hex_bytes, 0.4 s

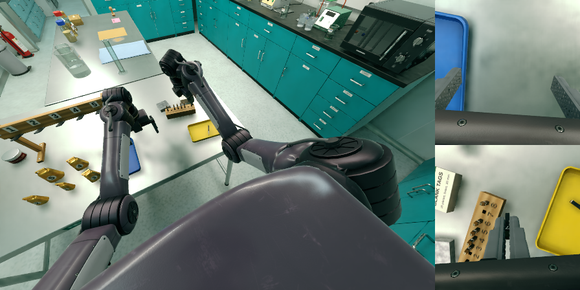R -127 460 553, 12 95 28, 68 13 -73, 5. L -332 528 391, -1 100 0, 83 1 56, 110. Camera 580, 0 84 54, 100 0 0

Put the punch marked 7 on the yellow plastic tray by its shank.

79497883194299452DFFF800800800800800800000
